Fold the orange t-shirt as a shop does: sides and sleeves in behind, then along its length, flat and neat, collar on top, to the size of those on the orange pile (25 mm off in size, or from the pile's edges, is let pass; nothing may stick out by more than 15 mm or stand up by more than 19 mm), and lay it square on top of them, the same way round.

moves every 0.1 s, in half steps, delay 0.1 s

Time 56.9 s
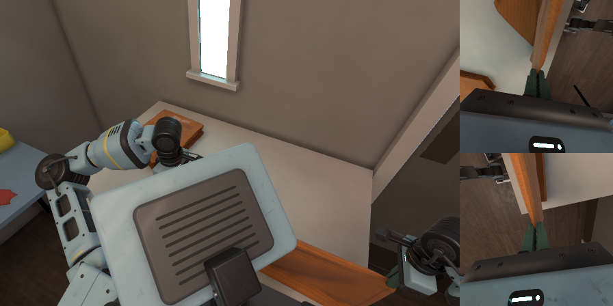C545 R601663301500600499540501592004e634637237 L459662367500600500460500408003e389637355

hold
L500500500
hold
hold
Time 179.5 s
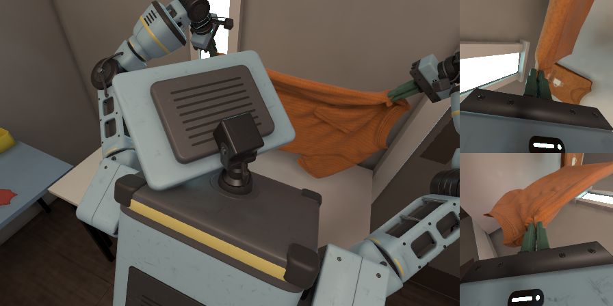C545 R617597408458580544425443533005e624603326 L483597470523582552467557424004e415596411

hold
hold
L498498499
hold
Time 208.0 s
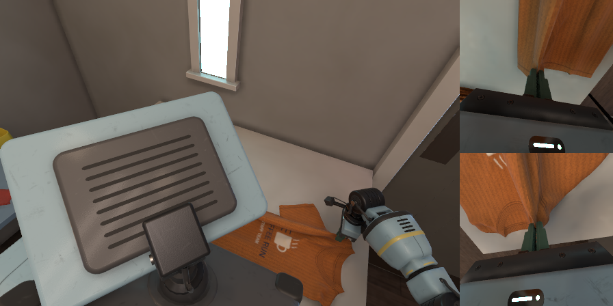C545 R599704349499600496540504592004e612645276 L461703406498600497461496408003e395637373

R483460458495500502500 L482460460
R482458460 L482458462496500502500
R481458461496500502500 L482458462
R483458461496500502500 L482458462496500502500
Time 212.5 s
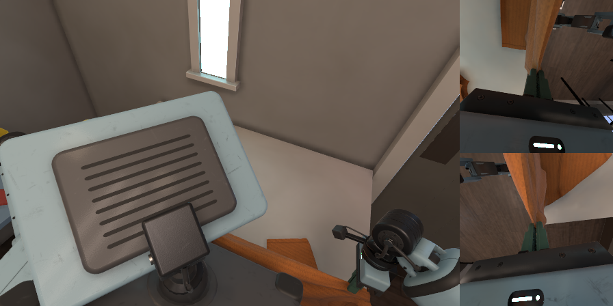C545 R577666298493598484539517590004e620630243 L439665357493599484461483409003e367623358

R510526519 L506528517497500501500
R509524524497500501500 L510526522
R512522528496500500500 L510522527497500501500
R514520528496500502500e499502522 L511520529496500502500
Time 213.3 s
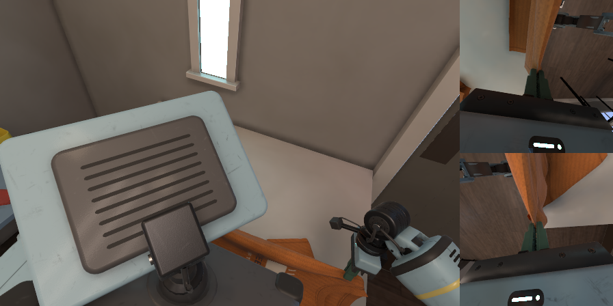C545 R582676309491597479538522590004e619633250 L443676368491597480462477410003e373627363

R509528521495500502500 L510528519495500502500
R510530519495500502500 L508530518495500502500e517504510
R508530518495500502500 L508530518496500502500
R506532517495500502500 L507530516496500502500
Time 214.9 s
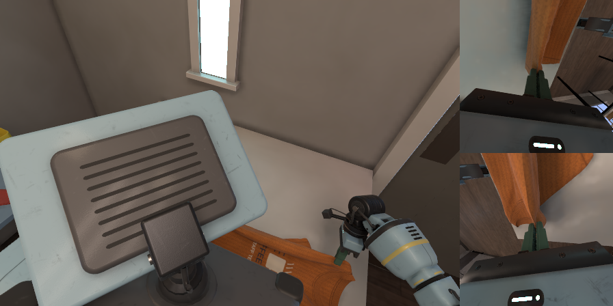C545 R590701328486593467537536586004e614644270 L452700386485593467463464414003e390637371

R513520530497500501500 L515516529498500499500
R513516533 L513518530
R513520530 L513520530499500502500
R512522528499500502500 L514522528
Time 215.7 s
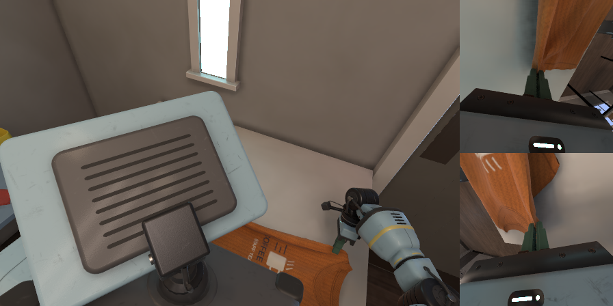C545 R595710341486593466537537585004e608647283 L457709399485593467463464414003e402641375

R512526528505500498500 L511526525506500497500
R510528527505500498500 L513526526505500498500
R509528524506500497500 L511526525505500498500
R510526522 L510526522505500498500
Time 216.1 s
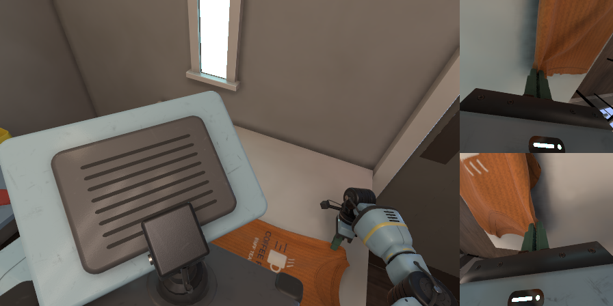C545 R598716347487594470537533587004e605649287 L460715404487594470463467413003e407644376

R509522521504500498500 L509522521505500498500
R506520517504500498500 L509520517504500498500
R505516515504500498500 L506518513504500498500
R505514512 L504514509
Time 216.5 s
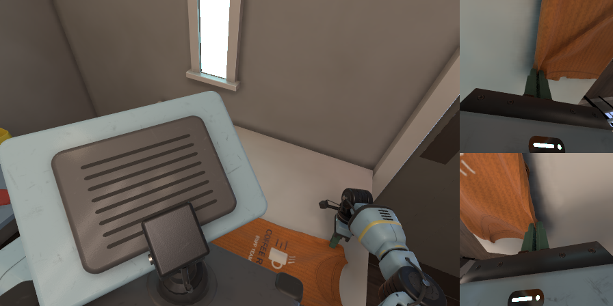C545 R600721351489595473538530588004e603651290 L462720409488596473462471412003e411647376

R504512509503500499500 L504510509503500499500e508498502
L503506506
hold
hold
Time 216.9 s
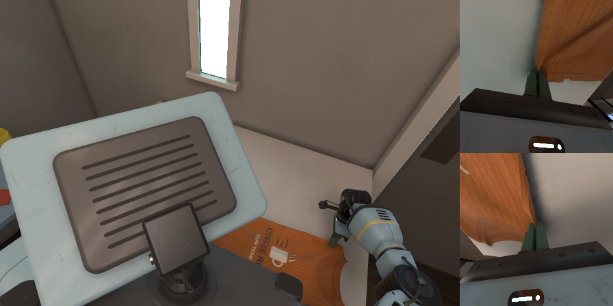C545 R600723352489596474538528588004e602653292 L463722410489596475462472412003e413647376

R500500500
hold
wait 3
R501498503 L501498503
R504494505 L502494505
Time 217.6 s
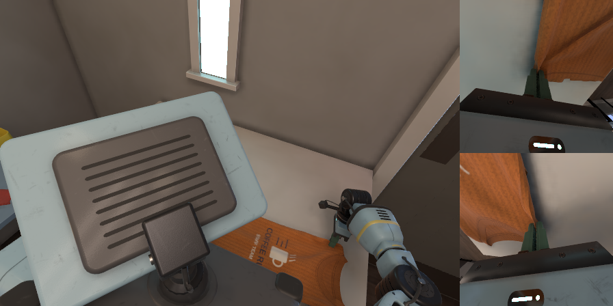C545 R600723352489596474538528588004e602653292 L462722410489596475462472412003e413647376

R505492507 L502492508
R506490510499500502500 L503492511497500501500
R505492512 L504494514
R506496513 L505496515
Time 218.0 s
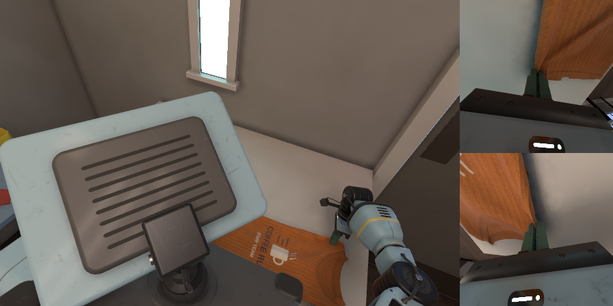C545 R601721354488596474538529588004e600652293 L463720412489596473462471412003e414647376

R506498513 L505498515
R507500516 L505500515
R507504516 L505504515
R505506512 L506506513
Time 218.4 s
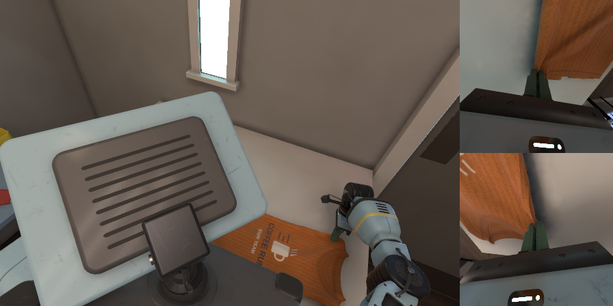C545 R603721357488596474538529588004e598651297 L464720415489596473462471412003e418647376

R506506510 L506506510
R504506509 L505506507
L502504505
hold
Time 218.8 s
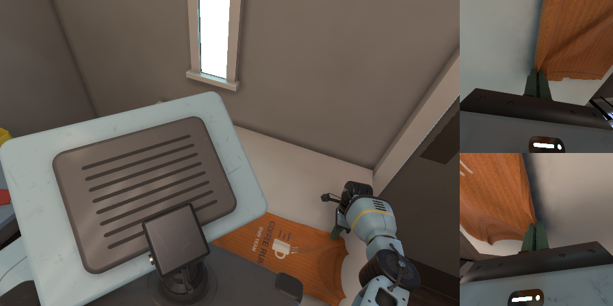C545 R604722359488596474538529588004e595652300 L465721417489596473462471412003e422648376

hold
hold
hold
R499492497 L498492499
R498482495 L496482495
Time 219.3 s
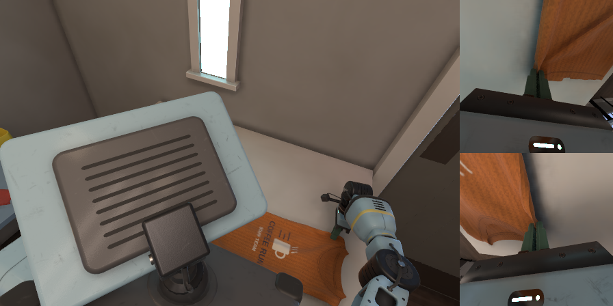C545 R604722359488596474538529588004e594652300 L465721417488596473462471412003e422648376

R500472491 L495472493
R500468488 L493468492
R496464486500500500500 L493464489502500501500
R495460484501500498500 L492462486503500499500
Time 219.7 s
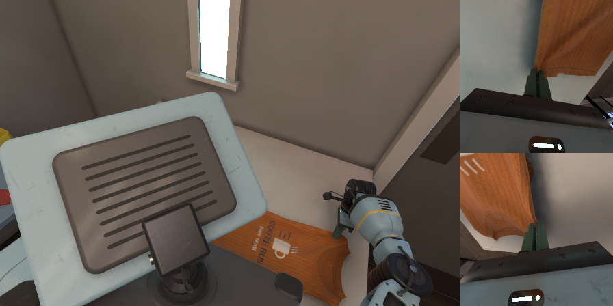C545 R603716357489596474538529588004e598650297 L464715416489596474462471412003e418645377

R494456478 L489456482e463470500
R492454473501500498500 L485454478501500498500
R490452469503500499500 L484452472503500499500
R487452463 L483452465
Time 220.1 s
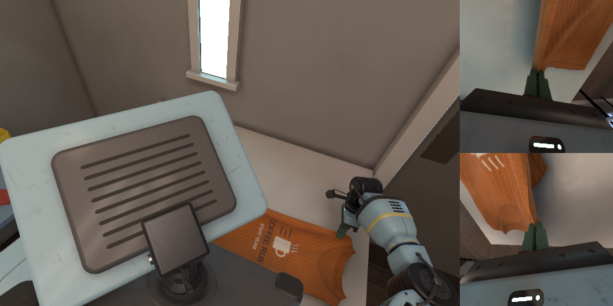C545 R602706352490596475538526589004e604645290 L462705411489597476462474411003e410639377

R486450460502500501500 L481450461501500498500
R484452459503500499500 L479452460501500498500
R483452458 L479452460503500499500
R485452457501500498500 L479452460
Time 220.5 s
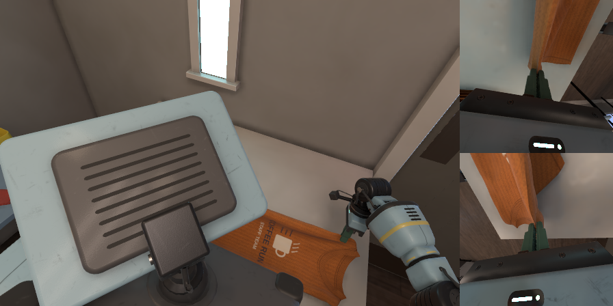C545 R599696344491597478538524589004e611641280 L458695403491597478461476411003e399635375

R485454457503500499500 L479454460503500499500e463474488
R484452459503500499500 L480452463
R486452460503500499500 L480452463503500499500
R486454460503500499500 L478454462503500499500
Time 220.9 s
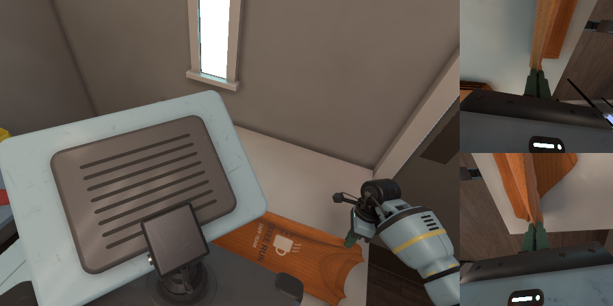C545 R595685335492598480538521590004e615637271 L453684394491598481461479410003e390630372

R486454460503500499500 L480454463503500499500
R484454459503500499500 L481454461503500499500
R484458459502500497500 L481456461503500499500
R486462460501500498500 L480462463503500499500
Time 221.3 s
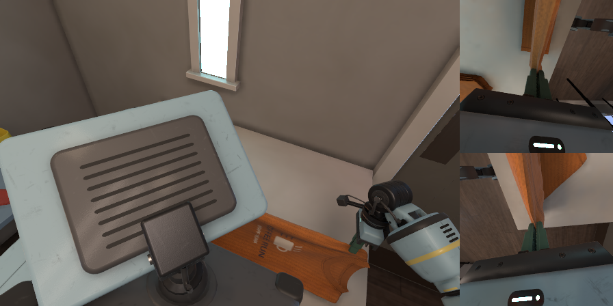C545 R592675326493598483539518590004e617634263 L449674386492598484461482410003e382626368

R488466465503500499500 L482466467
R488470468 L485470471
R491474472 L487474474500500500500
R491476476 L490478478
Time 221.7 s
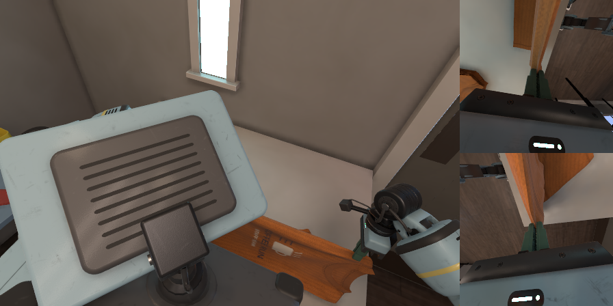C545 R589668318494599485539517591004e619632257 L446667379493599485461483410003e377624365

R493482480 L490482481e489486491
R495486484500500500500 L492486486500500500500
R498492492 L495492493
hold
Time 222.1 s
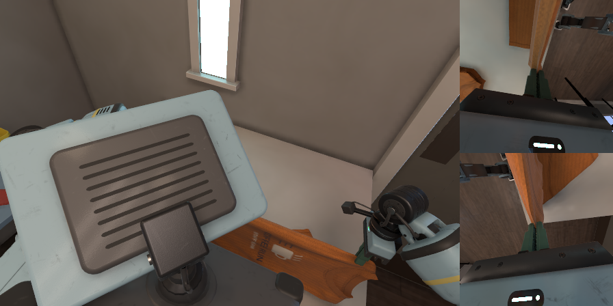C545 R587665314493599485539516591004e619630253 L444664375494599485461484409003e374622363

hold
hold
hold
hold
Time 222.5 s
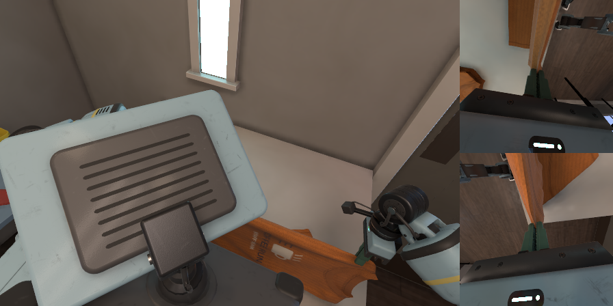C545 R587665314493599485539517591004e619630253 L444664375494599485461484409003e374622363

hold
hold
hold
hold
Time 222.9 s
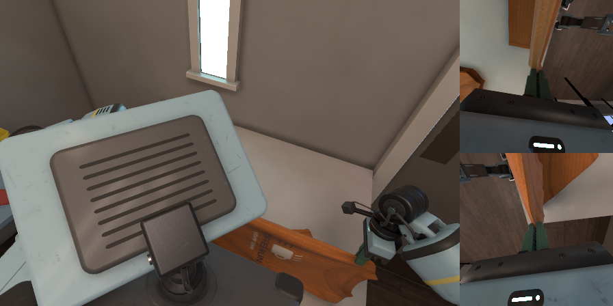C545 R587665314493599485539517591004e619630253 L444664375494599485461484409003e374622363

hold
hold
hold
hold
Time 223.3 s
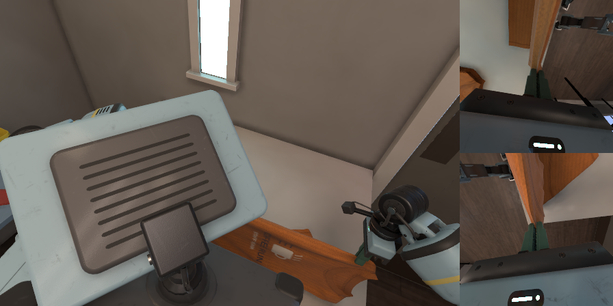C545 R587665314493599485539517591004e619630253 L444664375494599485461484409003e374622363

hold
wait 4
R500506500 L500506500
R502514501 L499512502
R503520502 L501518503
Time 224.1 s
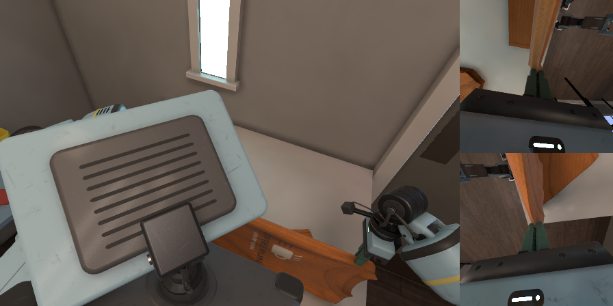C545 R587666314493599485539517591004e619630253 L444665375494599485461484409003e374622363

R502522504 L502522504
R503524506e501500498 L503526506
R504526509498500499500 L503526511499500502500
R508524514 L507526516
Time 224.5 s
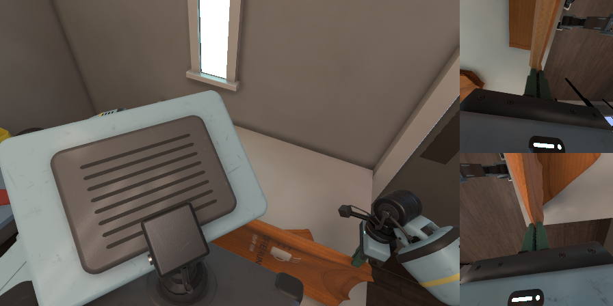C545 R588671315493599484539517591004e619631253 L444670376493599485461483410003e374624363

R510524519497500501500 L509524521497500501500
R511524525496500502500 L511524525496500502500
R513522530495500502500 L513522530496500502500
R514520531 L514520531496500502500
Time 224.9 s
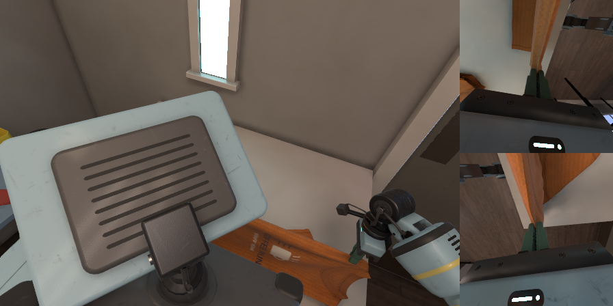C545 R590676320492598482539520590004e619633257 L447675381492598482461480410003e377626365

R514520531497500501500 L513520530
R513520530497500501500 L512522528496500502500e521502512
R512522528495500502500 L512522528496500502500e525500512
R513524526 L513522526496500502500
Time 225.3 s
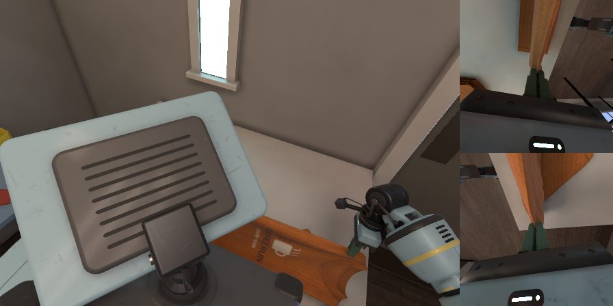C545 R592681327491597479539523589004e617635263 L449680387490597479462476411003e383628369

R512524528497500501500 L511524525496500502500
R509528524495500502500 L509530524495500502500
R511524525495500502500 L511526525
R511526525495500502500 L511526525496500502500
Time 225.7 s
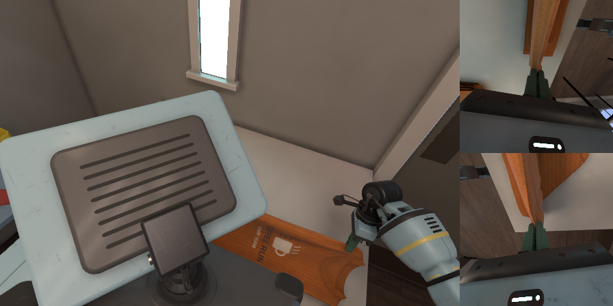C545 R595686332490596475538527588004e615637269 L452685392489596475462473412003e388630371

R509526524496500502500 L511526525495500504500
R511526525496500502500 L511524525496500502500
R510524527496500500500 L511524525496500502500
R510524527496500500500 L511526525
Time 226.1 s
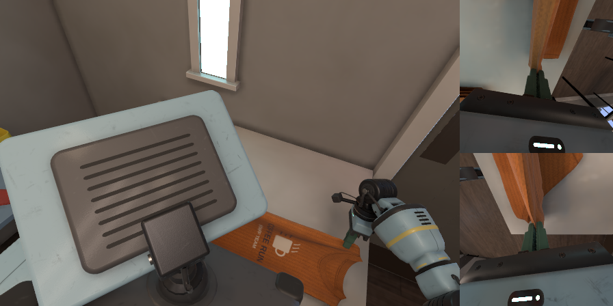C545 R597692338488595472538531587004e613639276 L454691398488595472462469413003e395632373

R510524527497500501500 L513526526497500501500
R510524527 L513524526
R512524528499500502500 L513524526499500502500
R512524528 L512524528499500502500
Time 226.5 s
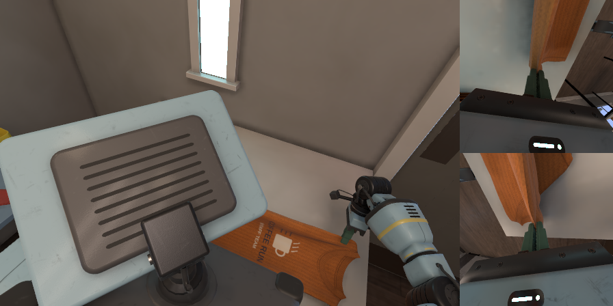C545 R599697344487594470538533587004e610641282 L457696403487594470463467413003e401635375

R512524528498500499500 L514524528
R512524528 L512522528
R512522528 L512522528499500502500
R510524527497500501500 L513524526497500501500e541506505
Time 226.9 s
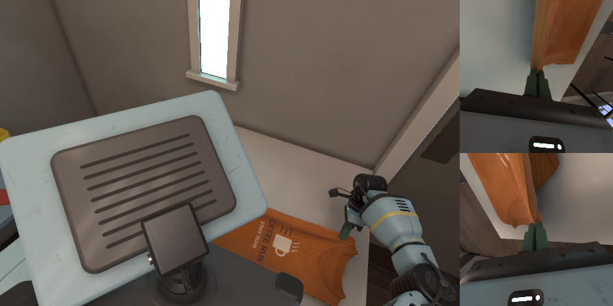C545 R602702350487594469538534586004e605643289 L460701410486594469463466414003e409638376

R510526527 L514526524
R510526527 L513524526
R510524527 L513524526
R509528526503500499500 L511528525503500499500
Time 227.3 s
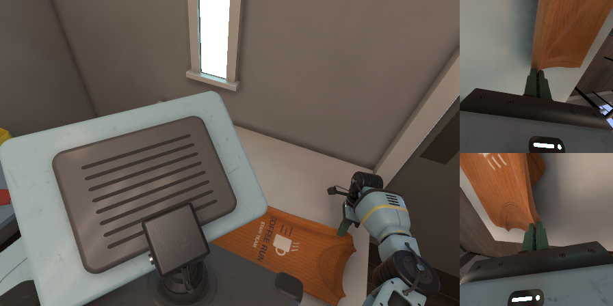C545 R604708356486594468538535586004e599646297 L463707415486594468463465414003e418640377

R509530526505500498500 L511530525505500498500
R509530524506500497500 L512530523505500498500
R509530524505500496500 L513530521505500498500
R508528523505500496500 L511528520506500497500
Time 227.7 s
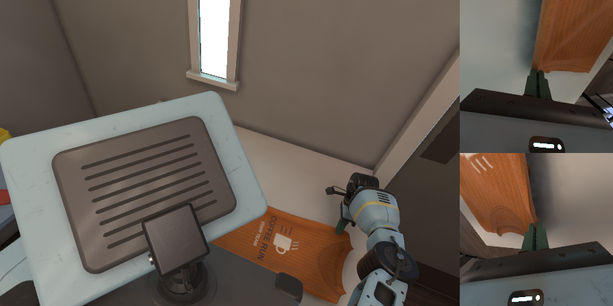C545 R606714361487595471538532587004e593648303 L465713420487595470463468413003e426644377

R507526520504500498500 L510526519505500498500
R506522517504500498500 L507524516505500498500
R503520515504500498500 L509520512
R501516510 L506516510503500499500
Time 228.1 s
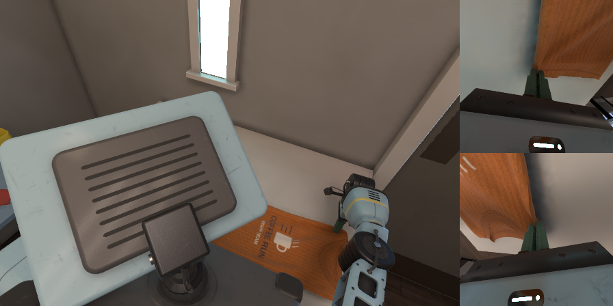C545 R607720365489596474539529588004e584650310 L467719424488596474462472412003e432647375

R502514505503498499500e462504522 L505512507503500499500
Re482502511 L502506504
L502502501
hold
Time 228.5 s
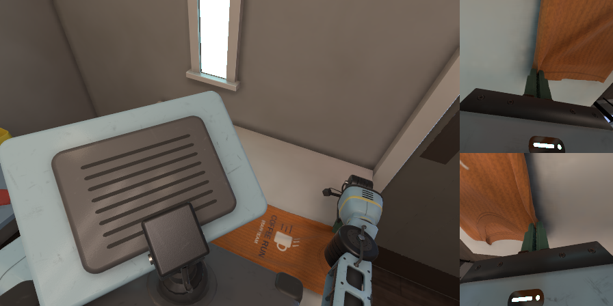C545 R607722366489596475538527588004e577650315 L468721425489596475462473412003e436649374

hold
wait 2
R500500500500502500510 L501500503504500498510
R500500500500502500516 L501500503510500494517
R499498502500500500500 L501498503513500494500
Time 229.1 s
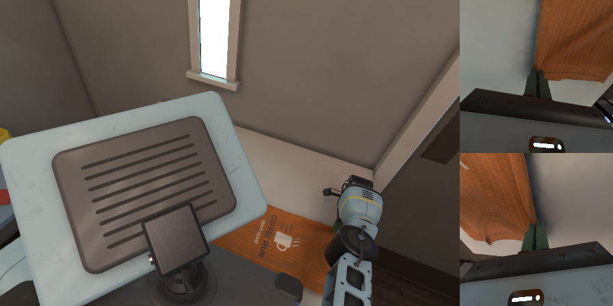C545 R607722366489596475538527588007e576650315 L468721425489597476462474411009e435649375

R501494503501498498506 L502496504510500494506
R505496507504500498500e530498483 L502494504507500495500
R506496506508500498500e569500456 L501494503506500497500
R501494498509500496500 L502494501505500498500
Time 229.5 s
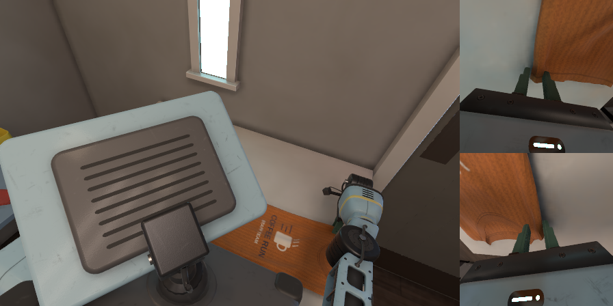C545 R608721367491597476539526589026e579650313 L468720426493599484461483410026e426647376

R500492500512500495500 L502494501504500498500
R499496502511502497500 L499496502504500498500
R499490502508502498503 L499490502504498498503
R499484502508498498500 L502480501504498498500e486482504
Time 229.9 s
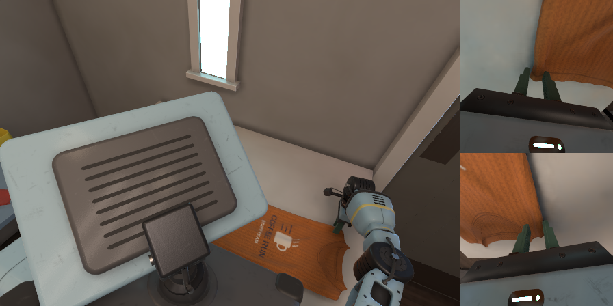C545 R608720367493598484540518590026e592650303 L469719427495599488461487409026e423646376

R500476500508498498505 L503472499505498498505e484476505
R500468500506498497500 L503464499505498498500
R499462502509496496507 L501458498506496497507
R496456502511496497500 L502454497506494497500
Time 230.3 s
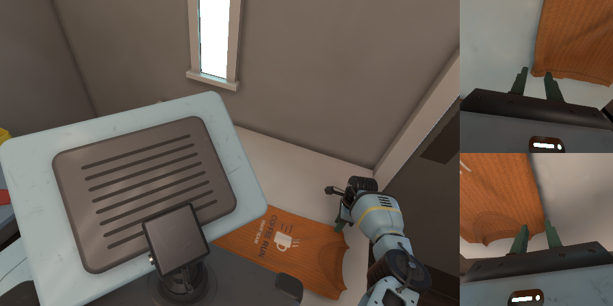C545 R608715367496599489539511591033e598647298 L469713427496600492462491408034e419642377

R494456499508494498504 L504454493505490498504
R491458500503486499500 L506458485505486498500
R487460499502482501504 L507460476504484498503
R480462498502482501500 L504464468504482498500
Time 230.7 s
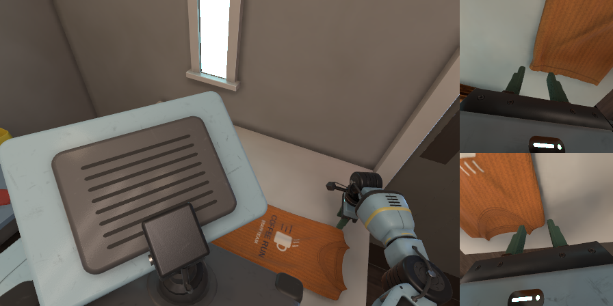C545 R607706368498600495533505594044e602643294 L470704425499600497469496405045e413637377

R477462496500482500504 L505464459503482499504
R473464494499482502500 L506466448503482499500e470476497
R467468493499482502504 L508470442503482499504e471476495
R465472492500482500500 L508476438503484499500e475484495
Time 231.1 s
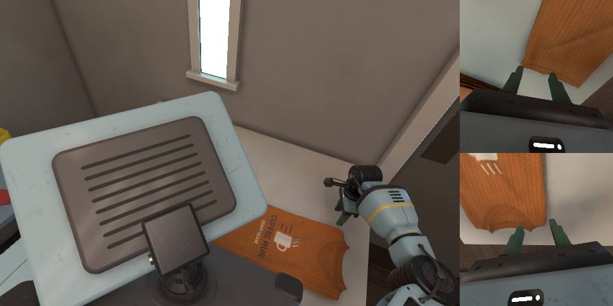C545 R602698367498600495520505598052e604640292 L471696416500600500482500402052e406633376

R466474495500484500500 L508480438503486499500e473488494
R469484494499486502500 L506488441501486498500e480492495
R472486496499488502504 L507490451501490498504
R477488496502492501500 L506492462501492498500
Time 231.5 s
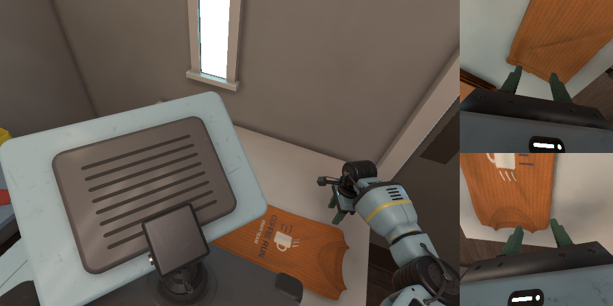C545 R594692365498600495507505600056e605638292 L473692403501600502494503400056e400630375

R486496497500494500500 L502500471500494500500
R494498499
L501500498
R500500500
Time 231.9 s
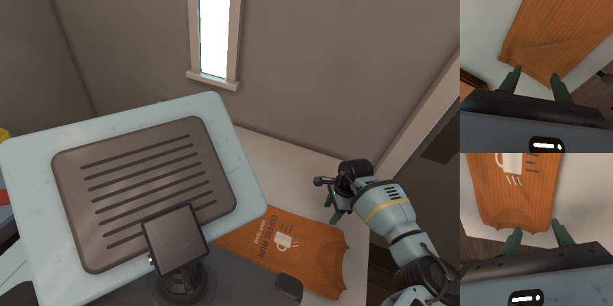C545 R591691365499600495503505600060e605637291 L474691397502600504498504400060e399629375

hold
R499500502 L502500497500498500500
R494500503501496503500 L504500489500494500500
R488500505501490503500 L506500481499492497500
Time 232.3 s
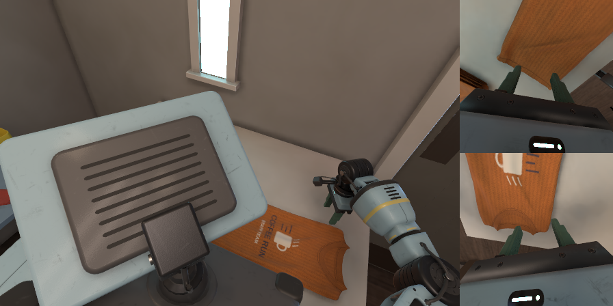C545 R591691365498600495503505600060e605637292 L474691397501600503499503400060e399629375

R485500505501488503500 L508500474499490497500
R482502508501486503500 L508500470499486497500
R479502509500484504500 L511502465501484498500
R473502510500482504500 L515502462499482497500
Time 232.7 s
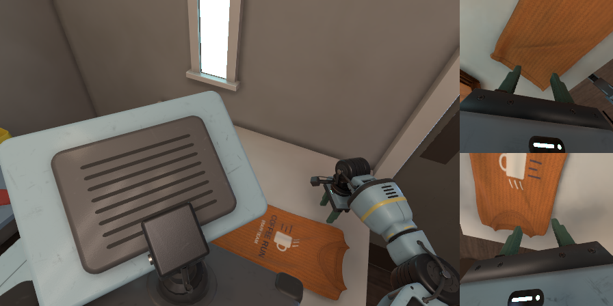C545 R588691366496600495494505600060e604637293 L476691391503600503507503400060e399630375

R472502512500480504500 L517504459499480497500
R468504512500478504500 L518504455500478496500
R464506514500476504500 L521506455500476496500
R462506515499474506500 L524506454500474496500e520498505
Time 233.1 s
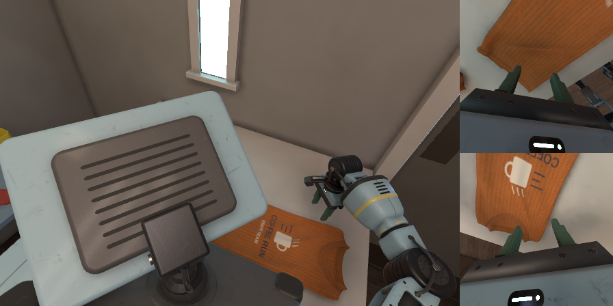C545 R582691368494600494479505598060e601638296 L480691383505600505522503402060e400631375

R459508516501474507500 L528508454500474496500
R457508515502474505500 L530508455498474495500
R456508516502472505500 L533508459498474495500
R456510516499472506500 L532510463500474496500
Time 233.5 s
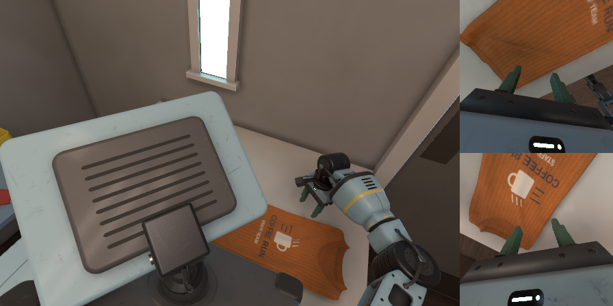C545 R573693372491599493460503592060e597640301 L486693373507600506541502409060e405631376

R456512516499474506500 L536512465500472496500
R453512517501474507500 L538512469500472496500
R453512517501474507500 L540512474500474496500
R452512516500472504500 L545514477500474496500e547506502
